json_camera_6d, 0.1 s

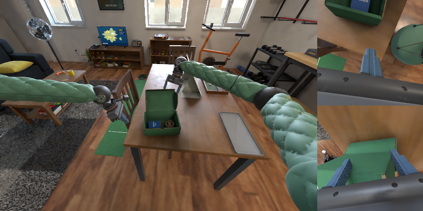R 81 -88 829, -32 91 27, 95 29 15, 85. L -186 90 671, 39 67 63, 7 66 -75, 0. Base. Head 0 40. Camera 641, 0 -76 -65
{"right": {"position": [0.081, -0.088, 0.829], "rotation": [-0.059, -0.309, 0.949, 0.946, 0.287, 0.153], "gripper": 0.085}, "left": {"position": [-0.186, 0.090, 0.671], "rotation": [0.918, -0.333, -0.215, 0.066, 0.664, -0.745], "gripper": 0.000}, "base": [0.000, 0.000, 0.000], "head": [-0.002, 0.700]}

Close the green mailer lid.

{"right": {"position": [0.085, -0.078, 0.794], "rotation": [-0.060, -0.279, 0.958, 0.944, 0.295, 0.145], "gripper": 0.085}, "left": {"position": [-0.164, 0.097, 0.663], "rotation": [0.934, -0.302, -0.192, 0.072, 0.685, -0.725], "gripper": 0.000}, "base": [0.000, 0.000, 0.001], "head": [-0.003, 0.700]}
